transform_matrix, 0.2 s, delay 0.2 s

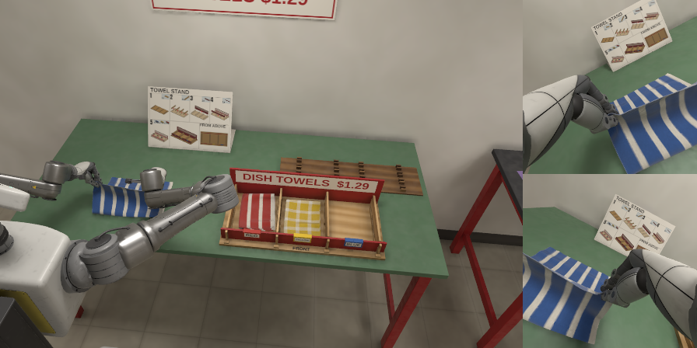R 669 -131 126, 11 21 -97, 99 1 12, 0, tips 17 40 135, 25 52 135, 7 53 137, -11 52 132. L 667 112 126, 12 -21 -97, -99 0 -12, 0, tips 17 -41 135, 24 -54 136, 7 -52 135, -11 -52 132. Base. Camera -464 -684 1363, 71 7 -70, 11 -99 1
right matrix: -0.035 0.993 0.114 0.669 0.978 0.010 0.211 -0.131 0.208 0.119 -0.971 0.126; gripper: 0.000; thumb: 0.017 0.040 0.135; index: 0.025 0.052 0.135; middle: 0.007 0.053 0.137; ring: -0.011 0.052 0.132
left matrix: -0.026 -0.993 0.117 0.667 -0.978 0.001 -0.207 0.112 0.205 -0.120 -0.971 0.126; gripper: 0.000; thumb: 0.017 -0.041 0.135; index: 0.024 -0.054 0.136; middle: 0.007 -0.052 0.135; ring: -0.011 -0.052 0.132
base: 0.000 0.000 0.000

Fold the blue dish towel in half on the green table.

right matrix: 0.001 1.000 -0.025 0.705 0.977 0.004 0.211 -0.130 0.211 -0.025 -0.977 0.110; thumb: 0.019 0.064 0.126; index: 0.022 0.041 0.131; middle: 0.006 0.045 0.133
left matrix: 0.002 -1.000 -0.022 0.701 -0.979 0.002 -0.203 0.114 0.203 0.022 -0.979 0.110; thumb: 0.019 -0.062 0.127; index: 0.021 -0.040 0.130; middle: 0.006 -0.046 0.132
